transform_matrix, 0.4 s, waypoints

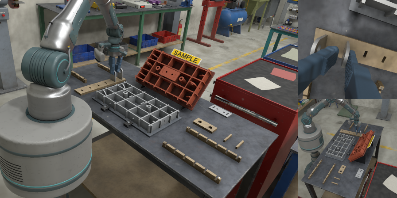R 626 131 67, 0 -1 -100, -97 25 0, 19. Base. Camera -545 -656 692, 80 36 -49, 47 -88 12
matrix: -0.250 -0.968 -0.002 0.626 -0.968 0.250 -0.006 0.131 0.006 0.001 -1.000 0.067; gripper: 0.019
base: 0.000 0.000 0.000

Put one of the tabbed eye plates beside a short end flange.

matrix: -0.252 -0.968 0.004 0.627 -0.968 0.252 0.003 0.131 -0.004 -0.003 -1.000 0.054
